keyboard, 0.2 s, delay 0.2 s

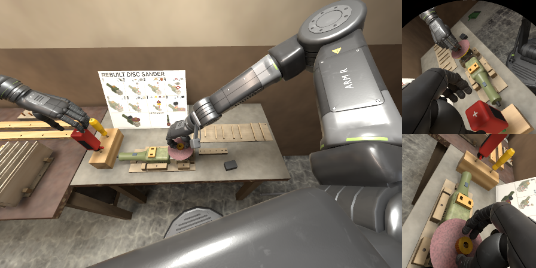R -84 501 306, 1 100 0, -99 1 16, 32, tips 15 23 124, 23 70 126, 6 70 125, -10 40 66, -22 39 59. L -452 389 307, 0 100 0, -100 0 5, 62, tips 15 -8 124, 21 -85 125, 4 -86 125, -12 -86 122, -28 -88 109. Base. Head -17 53. Camera 640, 0 81 59, 100 0 0

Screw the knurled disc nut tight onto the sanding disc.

R> a2 r1 q1 L> a1 x1
